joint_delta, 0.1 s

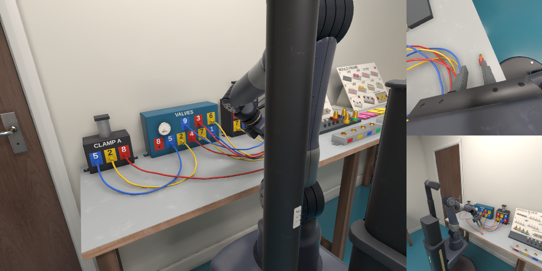R joints 9 1 115 -43 68 106, 306 -181 95, -6 -63 -77, -99 11 -1, 32. Torso joints 343. Base. Camera -256 366 398, 85 -42 -33, -47 -88 -7

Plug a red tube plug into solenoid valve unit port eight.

R544541536470443551500 B500500500
